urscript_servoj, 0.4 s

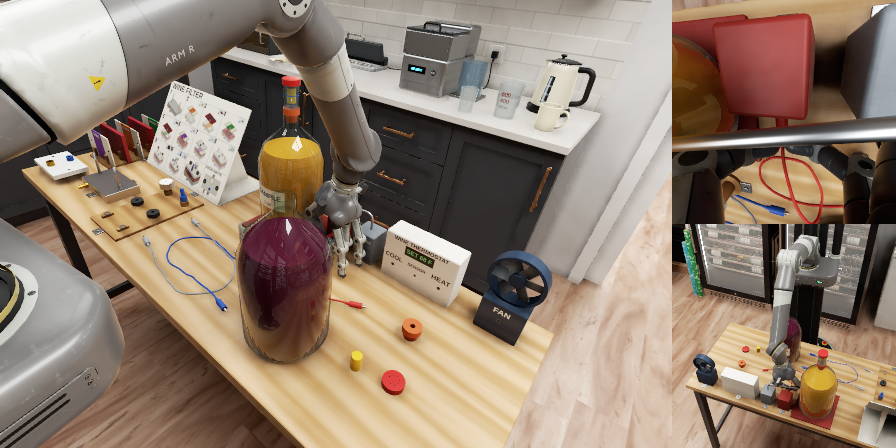R joints 6 65 5 77 5 44 75, 707 34 43, 3 24 -97, -22 -95 -24, 3, tips 0 -16 158, 30 95 176, 0 11 160, -30 96 176. Torso joints 867. Base. Camera 53 -359 610, 72 40 -56, 52 -85 6
servoj([0.1014, 1.1405, 0.0794, 1.3474, 0.0844, 0.7635, 1.3033])
rq_move(250)
set_thumb([0.000, -0.016, 0.158])
set_index([0.030, 0.095, 0.176])
set_middle([0.000, 0.011, 0.160])
set_ring([-0.030, 0.096, 0.176])
set_torso([0.867])
set_base([0.000, 0.000, 0.0000])

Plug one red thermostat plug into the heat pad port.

servoj([0.0896, 1.1430, 0.0648, 1.3449, 0.1327, 0.7093, 1.3763])
rq_move(255)
set_thumb([0.000, -0.007, 0.153])
set_index([0.030, 0.095, 0.175])
set_middle([0.000, -0.005, 0.150])
set_ring([-0.030, 0.095, 0.177])
set_base([0.000, 0.000, -0.0004])
